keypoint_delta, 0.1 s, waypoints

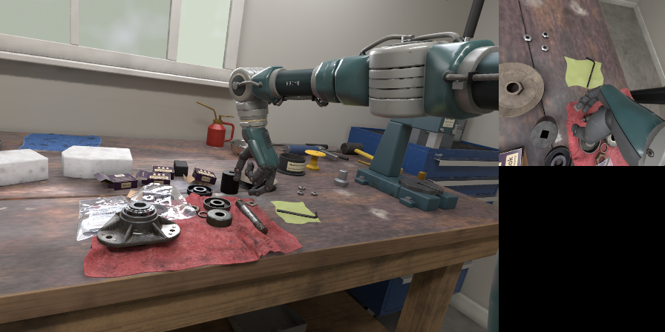R 28 237 720, -37 91 19, 85 42 -33, 31, tips 15 24 124, 24 70 125, 6 70 125, -10 40 66, -22 39 59. Camera 1147, 4 26 96, 99 -15 0

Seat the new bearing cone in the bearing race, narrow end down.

R500500503489499483501502494t500499500i500500500m500500500l500500500
